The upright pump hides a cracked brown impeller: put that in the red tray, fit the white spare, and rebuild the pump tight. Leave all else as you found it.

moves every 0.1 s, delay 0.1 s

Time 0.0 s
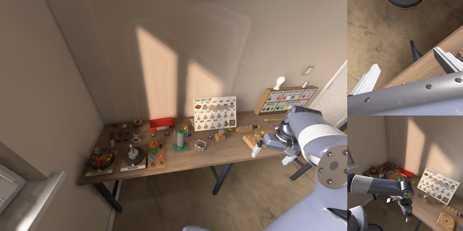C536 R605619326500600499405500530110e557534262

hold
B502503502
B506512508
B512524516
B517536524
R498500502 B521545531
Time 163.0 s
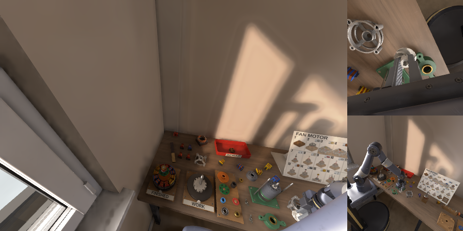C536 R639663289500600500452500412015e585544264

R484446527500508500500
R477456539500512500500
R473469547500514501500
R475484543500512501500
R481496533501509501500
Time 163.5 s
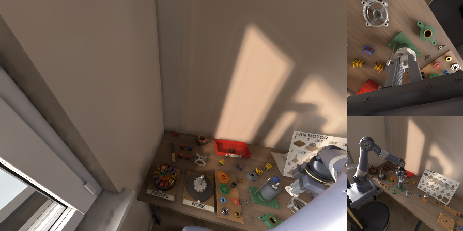C536 R628643308500600499436499424015e571538265

R488505520501506500500
R495509509501503500500
hold
R500502500
hold
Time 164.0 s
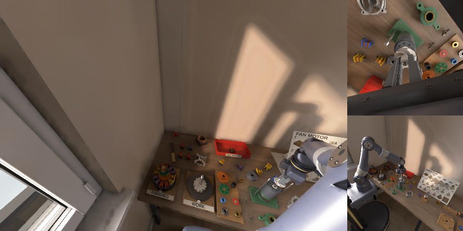C536 R625645314500600500431500427015e571539268

hold
R500503499
R500505499
R500506499
R500506499
hold
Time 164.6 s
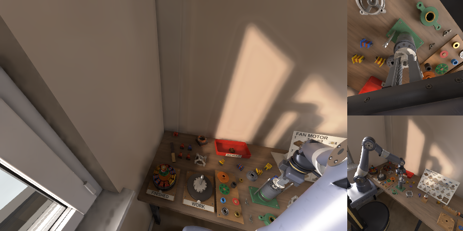C536 R625648314500600500431500427015e573540269

hold
hold
R500504500
R500508500
R500509500
R500508499
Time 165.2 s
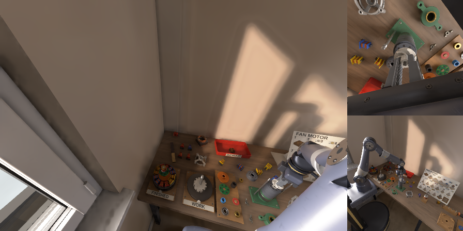C536 R625650314500600500431500427015e574541270

R499505499
hold
hold
R500505500
R500509500
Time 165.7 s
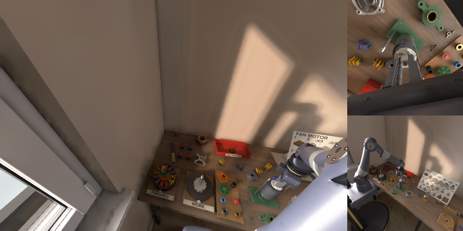C536 R625653314500600500431500427015e575541271

R500510499
R500507499
R500503500
hold
hold
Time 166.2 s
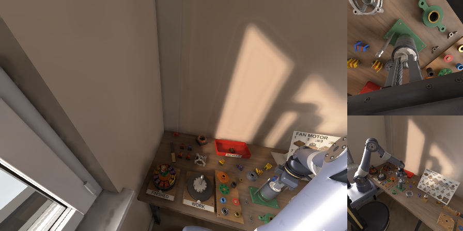C536 R625656314500600500431500427015e576542272

R500500499500500500515
hold
hold
R500500500
hold
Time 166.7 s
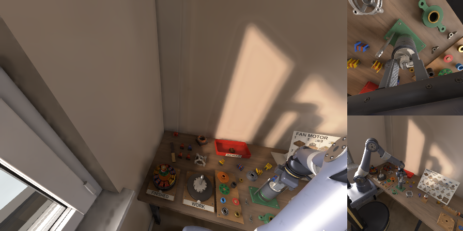C536 R625656314500600500431500427030e576542272

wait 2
R500492499
R499483499
R499476500
R499476501500500500540
R500484504500497500500
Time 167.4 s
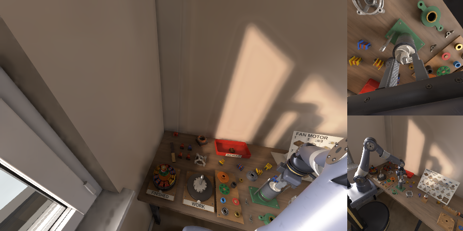C536 R625649314500600500431500427030e572540269

R500493511500494500500
R499500525500487500500
R498505538500480500500
R497516546500475500500
R497529548500474500500
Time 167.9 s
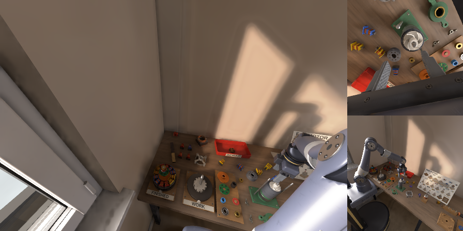C536 R625647324500600500446500416068e574542274

R498541539500479500500
R499550526500486500500
R500552513501493500500
R500548504
R500537499
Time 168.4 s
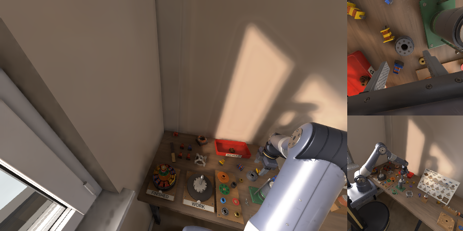C536 R624669342500600499477499403070e583556292

R500523498
R500510499
hold
hold
hold
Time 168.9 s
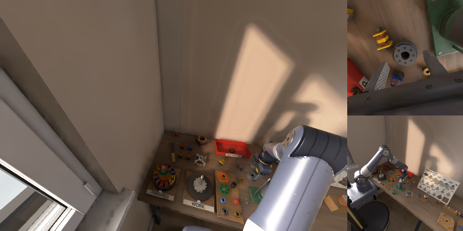C536 R624681342500600500477500403070e587561296

R500507499
R500514499
R499519499
R499519500
R500514500
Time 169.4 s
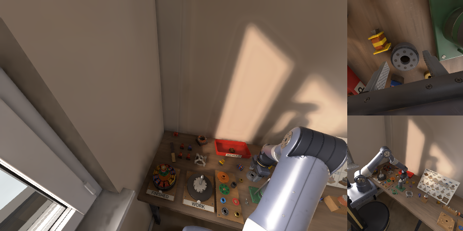C536 R624688342500600500477500403070e589565299

R500508499500500500460
R500503499500500500460
R500500499500500500460
R500499499500500500460
R499499499500500500490
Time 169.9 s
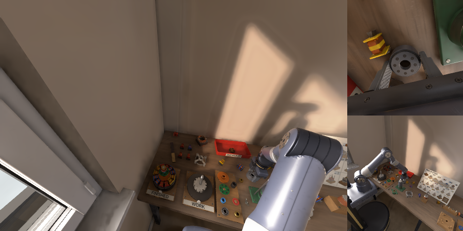C536 R624691342499600500477500403057e590567300

R499499499500500500490
R500499499500500500490
hold
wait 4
R499492500
R499482500
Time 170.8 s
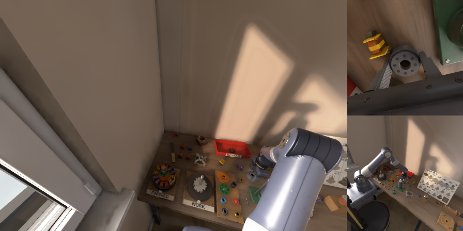C536 R624691342499600500477500403056e590567300

R499466499
R500454498
R500447498
R500446496500502500500
R500445487500507500500
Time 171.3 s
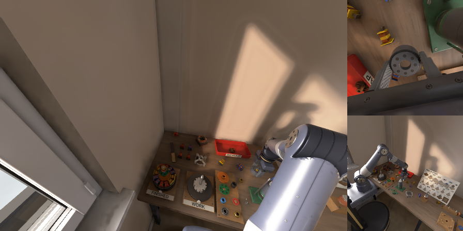C536 R624672342500600500477500403056e584557293

R501446474500513500500
R501453460500521500500
R502463450500527500500
R502478451500527500500
R501491460499522501500
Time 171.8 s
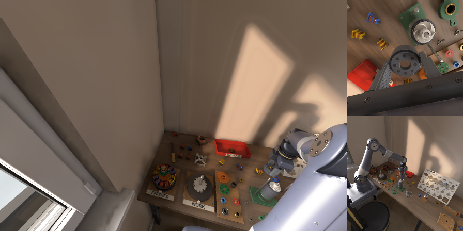C536 R625644324500600501444501417056e572540271

R501499474499515501500
R501503487499508500500
R500512495
R500520499
R500521500
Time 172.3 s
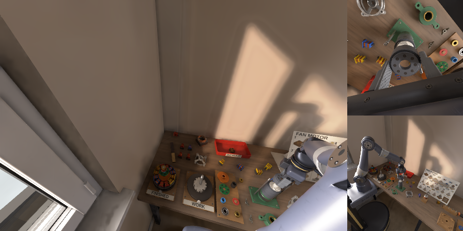C536 R625647314500600500429500429056e573540269

R501515500
R500508499
R500502499
hold
hold
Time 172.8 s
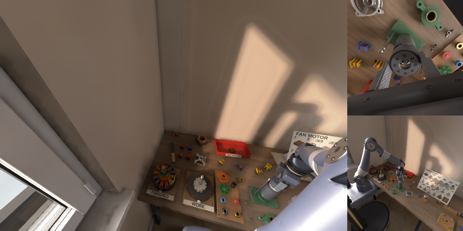C536 R625653314500600500429500429056e575541271

R500503500
R500506500
R499509500
R499509499
R500508499
R500506500
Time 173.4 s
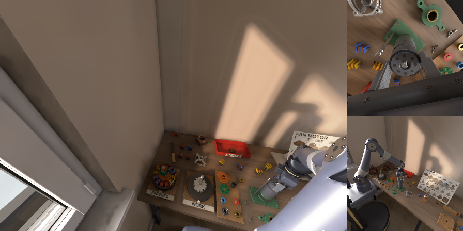C536 R625657314500600500429499429056e576542273

R500503500
hold
hold
R500500499500500500513
hold
hold
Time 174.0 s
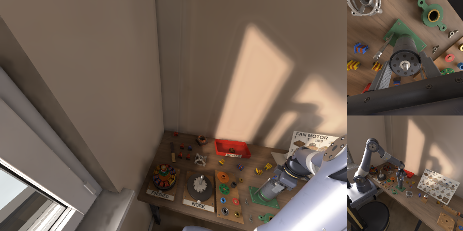C536 R625658314500600500429500429064e577543273

hold
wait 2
R500491500
R500480500
R499467499
R498461500500499500465
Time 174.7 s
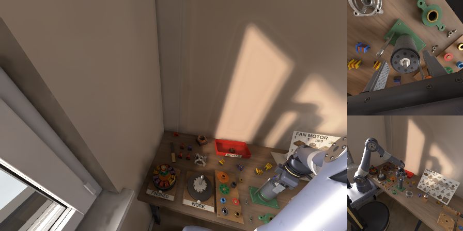C536 R625652314500600500429500429069e573540270

R496469504500495500500
R491482509500489500500
R483492518500480500500
R475498526500471500500
R471503531500465500500
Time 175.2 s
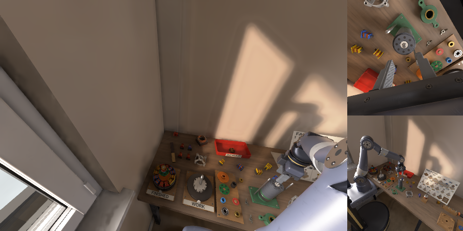C536 R620640320500600500447500415036e567538269

R469508532500463500500
R472521529500466500500
R477536524500472500500
R486549515500482501500
R493555508501491501500
